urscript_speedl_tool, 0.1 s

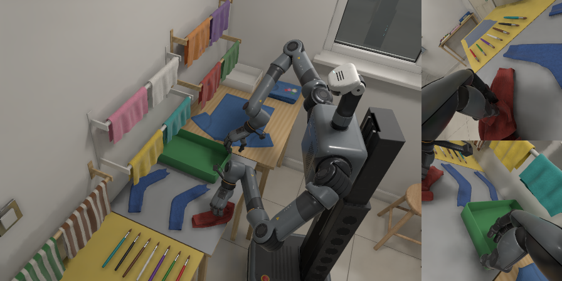R 202 1220 1236, 1 100 1, -99 1 -11, 35, tips 17 21 124, 26 72 125, 6 72 125, -15 73 121. L 112 1304 929, 2 100 4, 49 -5 87, 0, tips 16 -36 125, 24 -54 126, 6 -52 127, -13 -48 121. Base. Camera 1346, 5 68 73, 100 -7 0

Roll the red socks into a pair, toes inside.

speedl(in_tool([0.000, 0.000, 0.000, 0.00, 0.00, 0.00]), a=5) # right
rq_move(162) # right
set_thumb([0.000, 0.000, 0.000]) # right
set_index([0.000, 0.000, 0.000]) # right
set_middle([0.000, 0.000, 0.000]) # right
set_ring([0.000, 0.000, 0.000]) # right
speedl(in_tool([0.002, 0.050, -0.054, 0.08, 0.02, 0.00]), a=5) # left
rq_move(255) # left
set_thumb([0.018, -0.148, -0.065]) # left
set_index([-0.001, 0.087, -0.039]) # left
set_middle([0.000, 0.052, -0.030]) # left
set_ring([0.000, 0.000, 0.000]) # left
set_base([0.000, 0.000, 0.00])
